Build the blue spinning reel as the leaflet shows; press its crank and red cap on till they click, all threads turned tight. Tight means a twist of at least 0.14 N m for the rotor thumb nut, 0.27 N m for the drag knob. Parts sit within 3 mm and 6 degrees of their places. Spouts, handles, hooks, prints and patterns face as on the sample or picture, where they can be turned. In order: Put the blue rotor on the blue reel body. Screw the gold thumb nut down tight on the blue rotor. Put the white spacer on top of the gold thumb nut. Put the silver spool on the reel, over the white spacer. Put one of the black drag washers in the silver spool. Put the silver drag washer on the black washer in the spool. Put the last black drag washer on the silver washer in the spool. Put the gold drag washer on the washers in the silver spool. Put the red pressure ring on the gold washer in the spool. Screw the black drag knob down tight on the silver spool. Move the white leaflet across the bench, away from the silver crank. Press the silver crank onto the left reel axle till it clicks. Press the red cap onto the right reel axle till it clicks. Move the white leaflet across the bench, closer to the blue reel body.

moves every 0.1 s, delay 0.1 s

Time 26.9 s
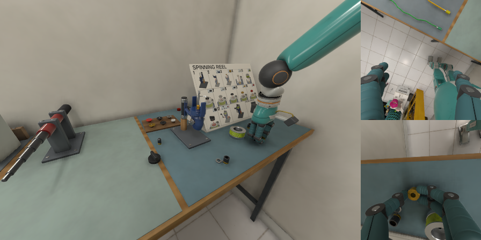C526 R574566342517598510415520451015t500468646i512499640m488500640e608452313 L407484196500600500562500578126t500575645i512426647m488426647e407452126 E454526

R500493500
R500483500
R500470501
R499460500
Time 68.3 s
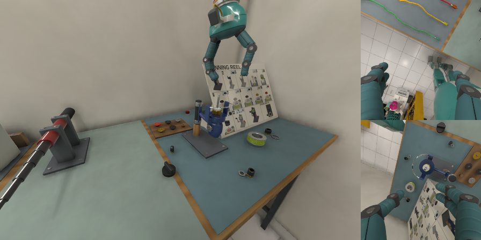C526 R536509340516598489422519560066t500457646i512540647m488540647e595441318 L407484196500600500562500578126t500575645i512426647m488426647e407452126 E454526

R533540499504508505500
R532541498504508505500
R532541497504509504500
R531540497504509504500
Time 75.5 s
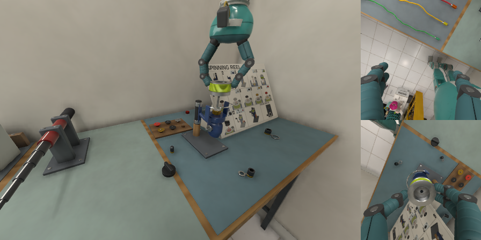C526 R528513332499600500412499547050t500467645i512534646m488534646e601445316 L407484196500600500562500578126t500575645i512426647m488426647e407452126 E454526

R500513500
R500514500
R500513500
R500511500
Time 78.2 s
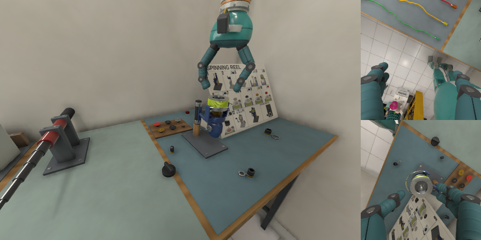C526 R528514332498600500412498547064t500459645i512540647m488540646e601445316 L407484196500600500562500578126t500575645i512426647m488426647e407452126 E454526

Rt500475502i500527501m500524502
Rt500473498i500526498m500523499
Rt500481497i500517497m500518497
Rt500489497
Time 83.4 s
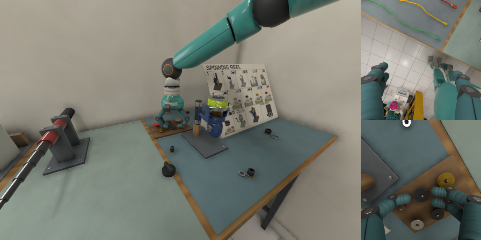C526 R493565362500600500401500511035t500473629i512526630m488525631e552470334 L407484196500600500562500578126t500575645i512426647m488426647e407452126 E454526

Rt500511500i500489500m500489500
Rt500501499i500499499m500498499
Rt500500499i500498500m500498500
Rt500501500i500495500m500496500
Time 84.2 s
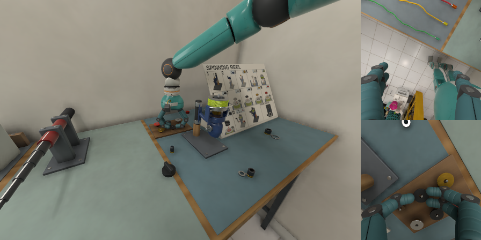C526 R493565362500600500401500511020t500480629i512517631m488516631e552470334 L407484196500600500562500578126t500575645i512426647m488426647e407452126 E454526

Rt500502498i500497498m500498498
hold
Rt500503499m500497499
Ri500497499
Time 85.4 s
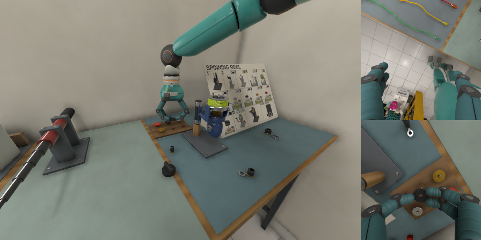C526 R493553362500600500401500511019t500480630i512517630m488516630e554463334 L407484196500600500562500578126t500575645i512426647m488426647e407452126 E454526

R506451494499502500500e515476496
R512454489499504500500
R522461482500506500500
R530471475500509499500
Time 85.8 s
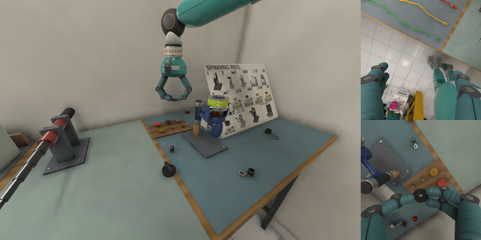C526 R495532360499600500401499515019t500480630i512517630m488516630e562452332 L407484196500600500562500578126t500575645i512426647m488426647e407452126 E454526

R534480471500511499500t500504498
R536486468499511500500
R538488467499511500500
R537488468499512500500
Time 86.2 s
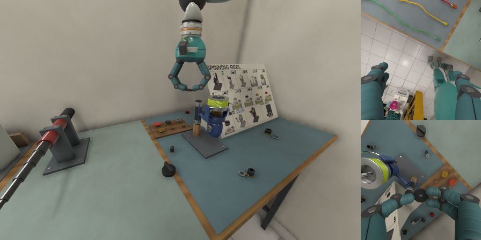C526 R510522348500600500404500529019t500480630i512517630m488516630e580446327 L407484196500600500562500578126t500575645i512426647m488426647e407452126 E454526

R535490470499511499500m500498500
R531493473499510499500
R520502483
R508510493500502500500m500498499
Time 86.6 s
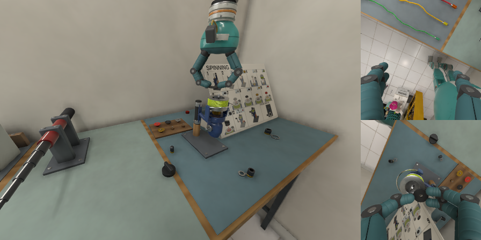C526 R525517334500600500411500545019t500480630i512517630m488516631e597445319 L407484196500600500562500578126t500575645i512426647m488426647e407452126 E454526

R502509498
R500504500
hold
hold
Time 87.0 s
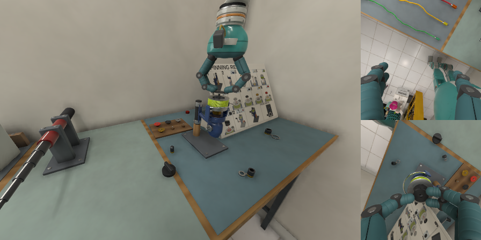C526 R527520332500600500412500547019t500480630i512517630m488516631e599446318 L407484196500600500562500578126t500575645i512426647m488426647e407452126 E454526

hold
hold
R500503500499500500500
R501506500
R501506500
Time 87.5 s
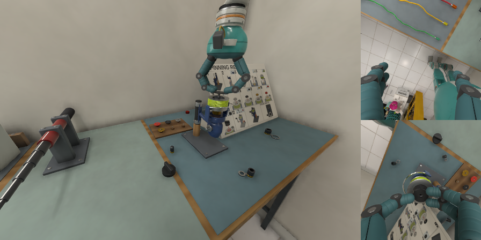C526 R527521332500600500412500547019t500480630i512517630m488516631e599446318 L407484196500600500562500578126t500575645i512426647m488426647e407452126 E454526

R500505500
hold
hold
hold
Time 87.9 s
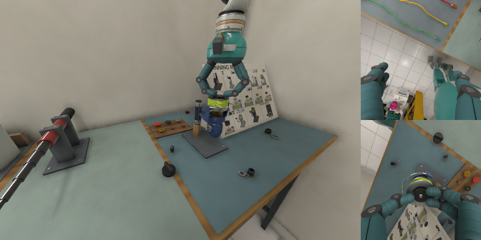C526 R527523332500600499412500547019t500480630i512517630m488516631e599446318 L407484196500600500562500578126t500575645i512426647m488426647e407452126 E454526

Rt500502499i500499500m500499500
Rt500501500i500499500m500499500
Rt500498500i500502500m500502500
Rt500497500i500503500m500503500
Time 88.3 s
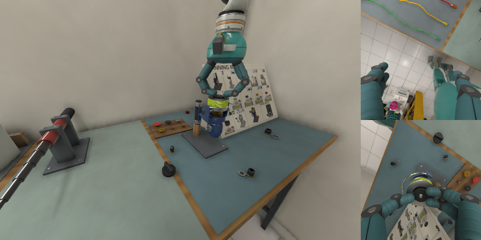C526 R527523332500600499412500547020t500480630i512517631m488516631e599446318 L407484196500600500562500578126t500575645i512426647m488426647e407452126 E454526

Rt500495500i500505500m500505500
Rt500494500i500507500m500509500
Ri500506500
Rt500498500
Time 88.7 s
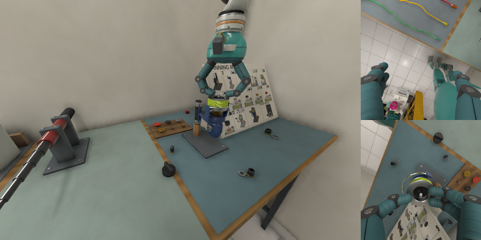C526 R527523332500600499412500547031t500474630i512523631m488522631e599446318 L407484196500600500562500578126t500575645i512426647m488426647e407452126 E454526

hold
hold
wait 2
R500496500
R500489499
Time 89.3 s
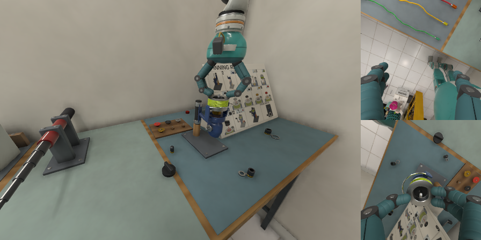C526 R527523332500600499412500547036t500473630i512525631m488526631e599446318 L407484196500600500562500578126t500575645i512426647m488426647e407452126 E454526

R500484500
R500483500
R500488500
R500494500
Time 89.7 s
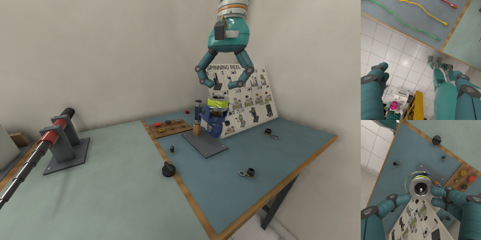C526 R527516332500600499412500547036t500473630i512526631m488526631e600445317 L407484196500600500562500578126t500575645i512426647m488426647e407452126 E454526

hold
hold
hold
R498496504
R494493509500501499500
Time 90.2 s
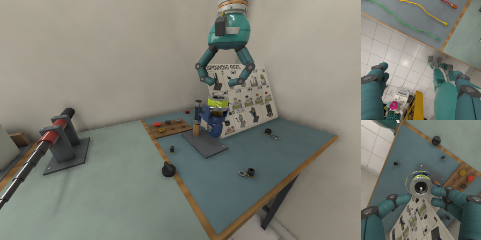C526 R527515332500600499412500547036t500473630i512526631m488526631e600445317 L407484196500600500562500578126t500575645i512426647m488426647e407452126 E454526

R487501520501501499500
R481513530e475499516
R477520536501501499500e469500517
R475520538502501500500
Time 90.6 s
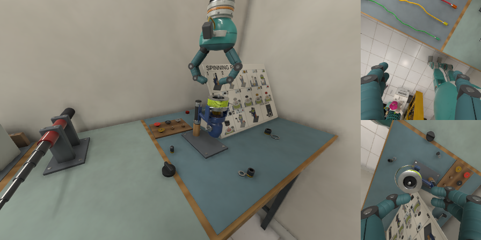C526 R522517340501600500412501548036t500473630i512526631m488526631e593445321 L407484196500600500562500578126t500575645i512426647m488426647e407452126 E454526

R475521538502501500500
R476520539503501499500
R476521539503501499500
R476521538502501500500
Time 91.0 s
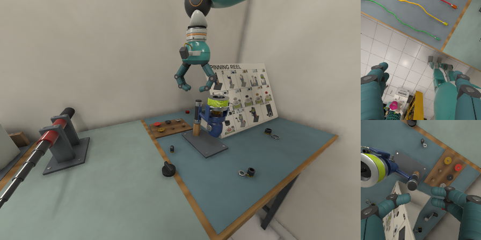C526 R511525358502600503413501549036t500473630i512526631m488526631e577448329 L407484196500600500562500578126t500575645i512426647m488426647e407452126 E454526

R476522537502501500500e461514509
R477524535502501500500
R481531529502501500500
R488541520
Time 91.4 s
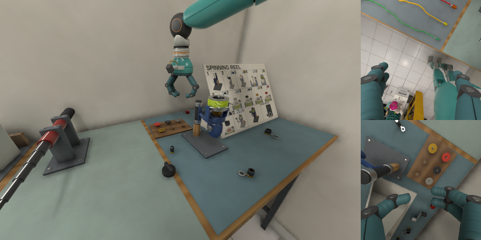C526 R501536374503600505414500550036t500473630i512526631m488526631e560455333 L407484196500600500562500578126t500575645i512426647m488426647e407452126 E454526

R494545510
R498544503501500500500
R500535501e491516501
R501523501
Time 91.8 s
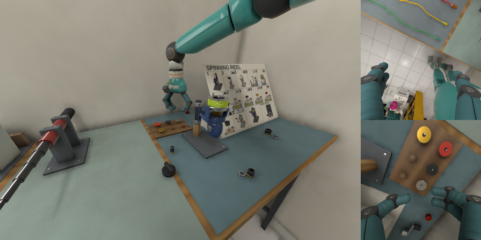C526 R498554379504600505414501551036t500473630i512526631m488526631e550467334 L407485196500600500562500578126t500575645i512426647m488426647e407452126 E454526

R501511500
R500503500
R500501500
hold
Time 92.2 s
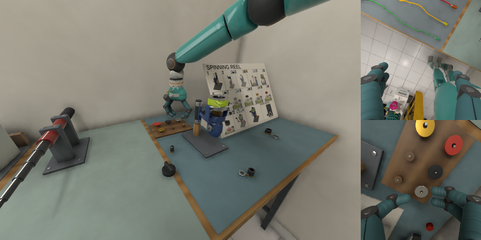C526 R498560380504600506414500551036t500473630i512526631m488526631e549470334 L407484196500600500562500578126t500575645i512426647m488426647e407452125 E454526

hold
hold
R500504501
R501509501
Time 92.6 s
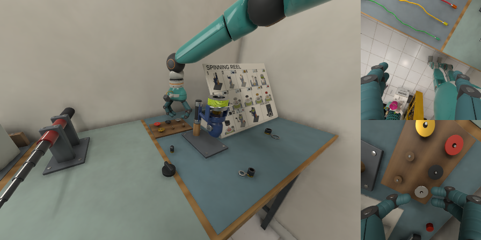C526 R498561380504600506414500551036t500473630i512526631m488526631e549470334 L407484196500600500562500578126t500575645i512426647m488426647e407452126 E454526

R501511501
R500509501
R500505500
R500502500
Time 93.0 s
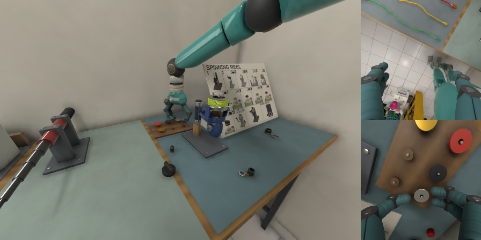C526 R498565380504600506414500551036t500473630i512526631m488526631e548473334 L407484196500600500562500578126t500575645i512426647m488426647e407452126 E454526

hold
hold
Rt500507500i500496500m500495500
Rt500508500i500489500m500489500
Rt500506500
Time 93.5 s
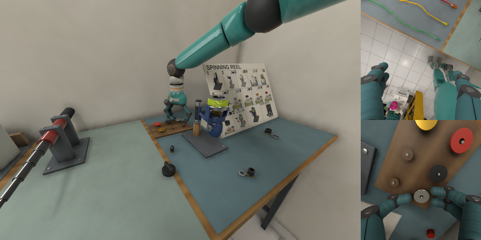C526 R498565380504600506414500551030t500476630i512524631m488524631e548473334 L407484196500600500562500578126t500575645i512426647m488426647e407452126 E454526

Ri500495500m500494500
Rt500497499i500500499m500500499
Rt500500498i500500499m500499498
Rt500501498i500499499
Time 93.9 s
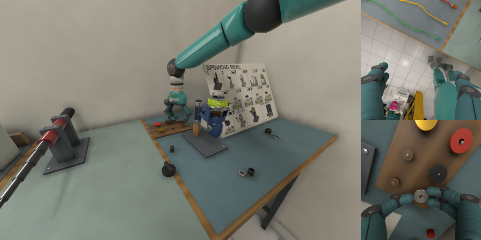C526 R498565380504600506414500551022t500478629i512517630m488518631e548473334 L407484196500600500562500578126t500575645i512426647m488426647e407452126 E454526

Rt500503499i500496499m500496499
Ri500497499
hold
Rt500503500i500498500m500496499
R500499500t500503499
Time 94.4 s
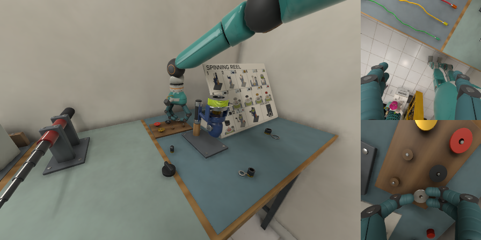C526 R498565380504600506414500551020t500479629i512516630m488517631e548473334 L407484196500600500562500578126t500575645i512426647m488426647e407452126 E454526

R500493500
R500484499
R499471499
R499462499
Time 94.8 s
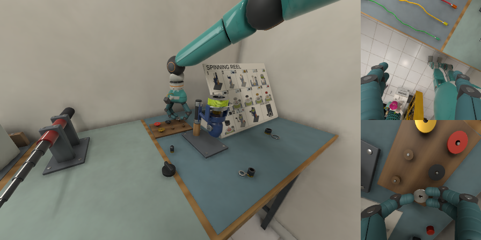C526 R498562380504600506414500551020t500479629i512516630m488516631e549471334 L407484196500600500562500578126t500575645i512426647m488426647e407452126 E454526

R500455500t500506498i500496499m500495498e508474499
R501452498e509472498
R504451493
R508454487
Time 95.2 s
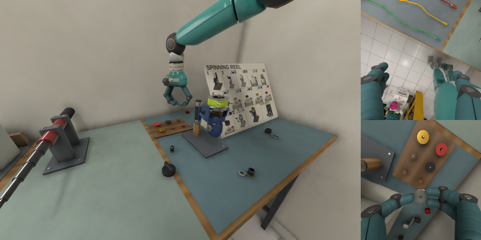C526 R498543380503600506414500551019t500479630i512515631m488516631e553460334 L407484196500600500562500578126t500575645i512426647m488426647e407452126 E454526

R514462478499499500500
R520471468498499501500
R524481462
R526487460498499500500e539486488
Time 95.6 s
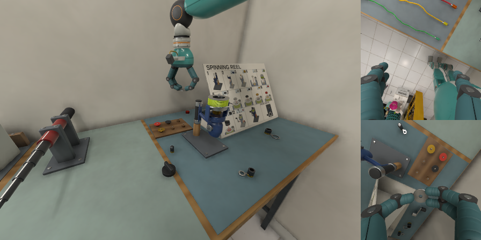C526 R504526370503600505413500550019t500479630i512515631m488516631e566450332 L407484196500600500562500578126t500575645i512426647m488426647e407452126 E454526

R526490459498499500500e537489487
R526490458498499501500e536493486
R526492458497499501500t500507496m500494498e535495485
R526490459497499501500
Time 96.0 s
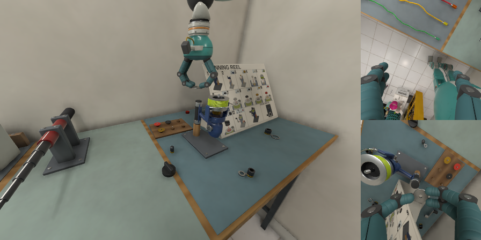C526 R515521352502600504413500549019t500479630i512515631m488516631e583445326 L407484196500600500562500578126t500575645i512426647m488426647e407452126 E454526

R525492460497499500500
R521494465498499500500
R513503478
R505510492
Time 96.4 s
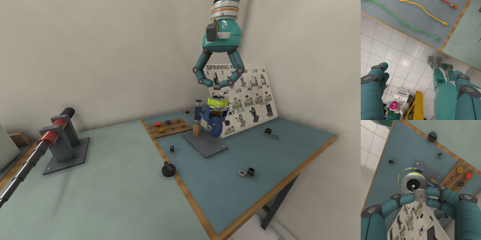C526 R526517334500600501412500548019t500479630i512515631m488516631e598444318 L407484196500600500562500578126t500575645i512426647m488426647e407452126 E454526

R501509499
R500504500
hold
hold
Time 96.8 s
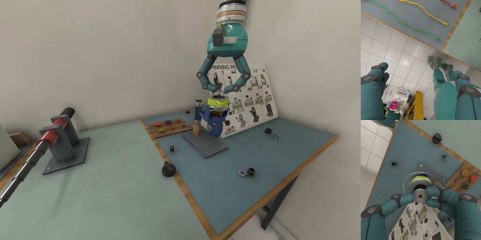C526 R527520332500600500412500548019t500479630i512515631m488516631e599445318 L407484196500600500562500578126t500575645i512426647m488426647e407452126 E454526

hold
hold
R500503500
R500506500
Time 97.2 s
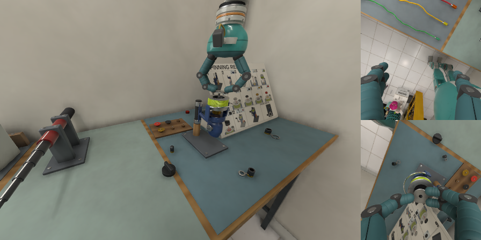C526 R527520332500600500412500548019t500479630i512515631m488516631e599445318 L407484196500600500562500578126t500575645i512426647m488426647e407452126 E454526

R499507500
R499506500
hold
hold
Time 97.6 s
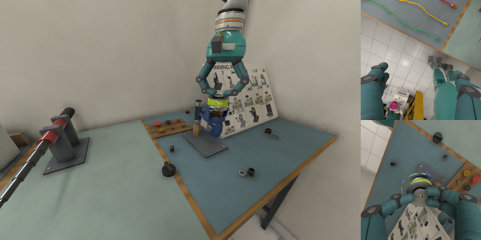C526 R527523332500600500412500548019t500479630i512515631m488516631e598445318 L407484196500600500562500578126t500575645i512426647m488426647e407452126 E454526

hold
Rt500504498i500498499m500497499
Rt500499500i500499500m500499500
Rt500498500i500502500m500502500
Rt500497500i500503500m500503500
Rt500496500i500505500m500505500
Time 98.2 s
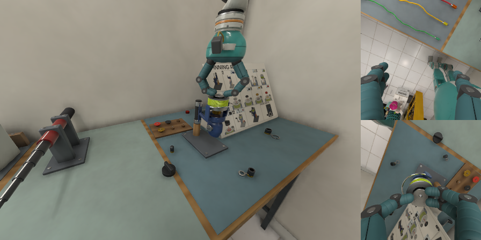C526 R527523332500600500412500547020t500478630i512515631m488516631e598445318 L407484196500600500562500578126t500575645i512426647m488426647e407452126 E454526

Rt500494500i500510500m500509500
R500501500t500496500i500508500
hold
hold
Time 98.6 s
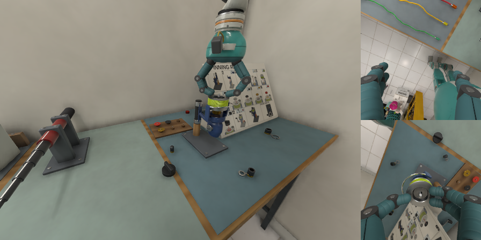C526 R527523332500600500412500548034t500473630i512524631m488524631e598445318 L407484196500600500562500578126t500575645i512426647m488426647e407452126 E454526

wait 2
Rt500501500
R500496500
R500488500
R501483500
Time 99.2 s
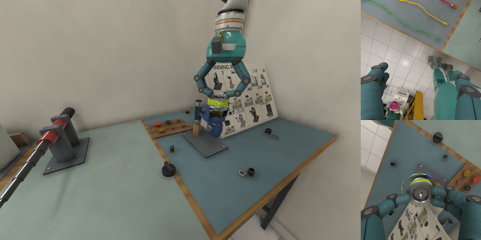C526 R527522332500600500412500547036t500473630i512526631m488526631e598445318 L407484196500600500562500578126t500575645i512426647m488426647e407452126 E454526

R500483500
R500488500
hold
R500499500
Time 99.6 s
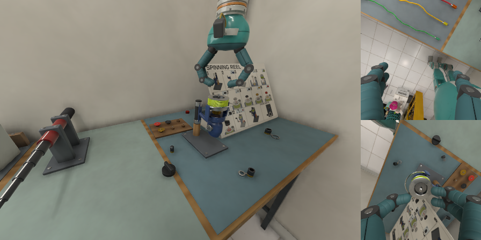C526 R527515332500600500412500547035t500473630i512526631m488526631e599445317 L407484196500600500562500578126t500575645i512426647m488426647e407452126 E454526

hold
hold
R497495503
R492492508
R482501518
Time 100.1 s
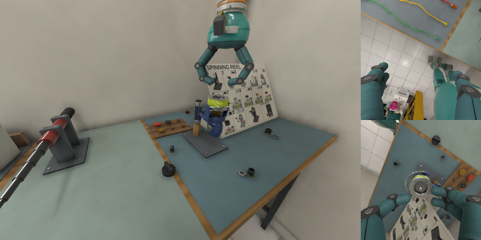C526 R527514332500600500412500548035t500473630i512526631m488526631e599444317 L407484196500600500562500578126t500575645i512426647m488426647e407452126 E454526

R474514527
R469520533500501500500e464501519
R467520534
R467519534500501501500
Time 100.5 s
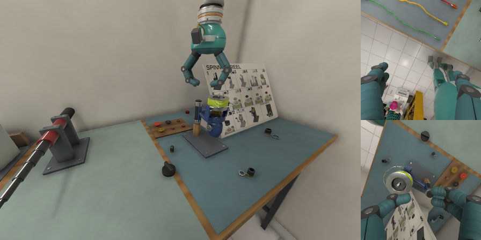C526 R516519343501600500412501548035t500473630i512526631m488526631e587445324 L407484196500600500562500578126t500575645i512426647m488426647e407452126 E454526

R467520534
R468520534501501500500
R467520534
R467520534501501501500e455516508
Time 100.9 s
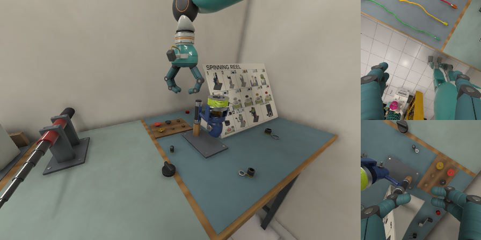C526 R502527358501600499413501549035t500473630i512526631m488526631e568449331 L407484196500600500562500578126t500575645i512426647m488426647e407452126 E454526

R469522532e455518505
R475530526501501500500
R482541519
R490546511
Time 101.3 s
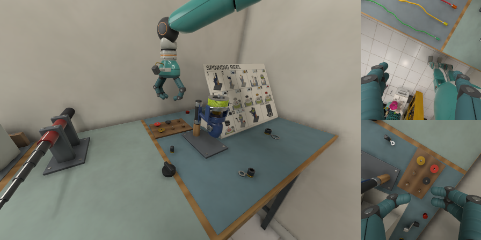C526 R489538372501600499414501551035t500473630i512526631m488526631e549459334 L407484196500600500562500578126t500575645i512426647m488426647e407452126 E454526

R497545504
R500535501
R501524500
R500513500
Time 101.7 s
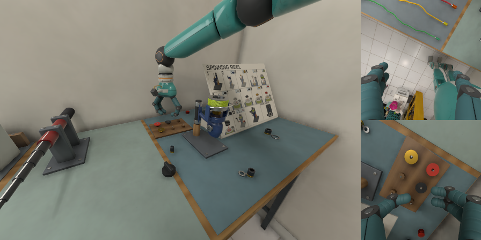C526 R486557375501600500414501551035t500473630i512526631m488526631e542471333 L407484196500600500562500578126t500575645i512426647m488426647e407452126 E454526

hold
hold
hold
hold
R501505500e498500500
